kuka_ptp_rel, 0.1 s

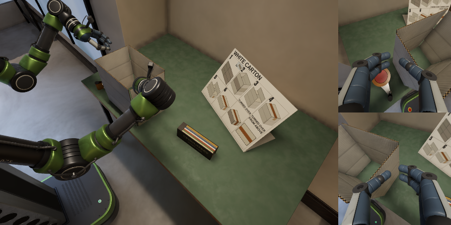R joints 10 22 101 67 -112 55, 640 -145 291, 58 48 -66, 64 -77 0, 16, tips 0 -16 144, 12 17 146, -12 17 146. L joints 17 14 113 67 -110 60, 604 206 290, 67 -35 -66, -47 -88 0, 19, tips 0 18 145, 12 -17 146, -12 -18 147. Torso joints 659. Base. Camera 359 -618 855, 35 47 -81, 80 -60 0

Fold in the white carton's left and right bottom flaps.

R: GRIP(20.1)
L: GRIP(19.6)
